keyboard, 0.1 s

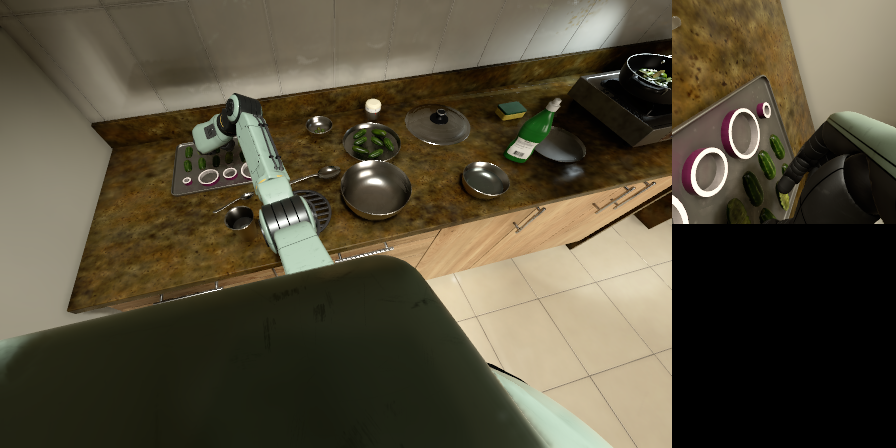R -383 602 666, -18 80 57, -95 0 -30, 17, tips 20 31 149, 20 81 150, 8 53 90, -14 48 80. Base. Head 76 58. Camera 1526, 0 85 53, 100 0 0

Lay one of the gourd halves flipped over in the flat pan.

> f3 w1 i1 e1
